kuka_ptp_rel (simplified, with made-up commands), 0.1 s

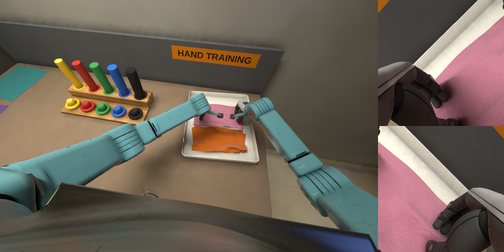R joints 37 17 -38 74 13 -58 31, 579 -168 820, 1 0 -100, 100 6 1, 21, tips 16 31 123, 21 66 125, 4 68 125. L joints 46 -1 -56 60 2 -64 58, 568 15 820, 0 0 -100, -100 -6 0, 29, tips 15 -25 124, 21 -69 125, 4 -69 125. Torso joints 370. Base. Head 9 57. Camera 116 10 1412, 53 8 -84, 15 -99 0

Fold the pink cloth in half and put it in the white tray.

R: PTP_REL {A1 -0.30, A2 0.18, A3 0.02, A4 0.52, A5 -0.09, A6 -0.15, A7 0.14}
R: GRIP(23.6)
R: SET_index({index_x 0.0, index_y 0.7, index_z 1.0})
L: PTP_REL {A1 -0.24, A2 0.16, A3 -0.05, A4 0.57, A5 -0.14, A6 -0.29, A7 0.12}
L: GRIP(29.6)
